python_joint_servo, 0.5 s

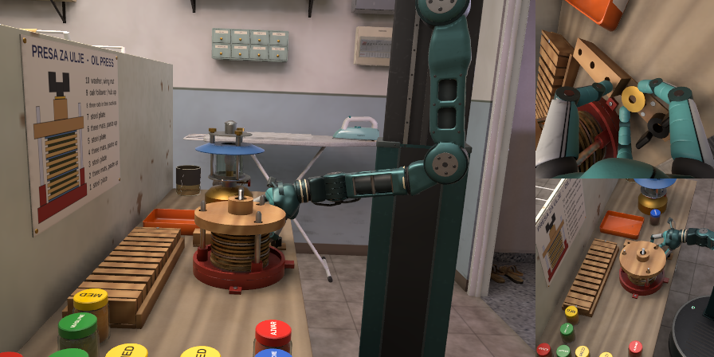R joints 99 -13 91 92 -24 83, 100 -399 5, 16 -62 -77, -20 74 -64, 45, tips 0 -29 152, 27 16 152, -27 16 152. Torso joints 739. Base. Camera 1172 -85 374, -95 -25 -20, -26 96 4
arm.servo_j([1.727, -0.228, 1.592, 1.600, -0.413, 1.457])
arm.gripper.move(0.045)
arm.move_thumb(0.000, -0.029, 0.152)
arm.move_index(0.027, 0.016, 0.152)
arm.move_middle(-0.027, 0.016, 0.152)
torso.move(0.739)
base.move(0.000, 0.000, 0.000)

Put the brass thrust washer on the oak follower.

arm.servo_j([1.758, -0.286, 1.933, 1.159, -0.545, 1.958])
arm.gripper.move(0.030)
arm.move_index(0.023, 0.013, 0.151)
arm.move_middle(-0.024, 0.013, 0.151)
